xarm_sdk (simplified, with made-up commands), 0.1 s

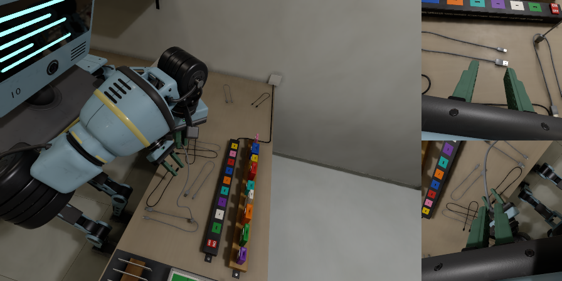R 518 1 373, -6 5 -100, -71 -70 1, 9. L 468 89 97, 72 -21 -66, -26 -97 2, 37. Base. Camera 641 -330 767, -9 67 -73, 97 23 9
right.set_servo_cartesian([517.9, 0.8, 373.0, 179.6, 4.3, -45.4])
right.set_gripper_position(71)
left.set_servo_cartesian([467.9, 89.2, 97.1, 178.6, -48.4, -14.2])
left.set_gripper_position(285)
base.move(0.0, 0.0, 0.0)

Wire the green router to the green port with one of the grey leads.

right.set_servo_cartesian([517.9, 0.8, 382.0, 179.6, 4.3, -45.4])
right.set_gripper_position(4)
left.set_servo_cartesian([466.8, 73.3, 88.4, 179.2, -52.3, -16.1])
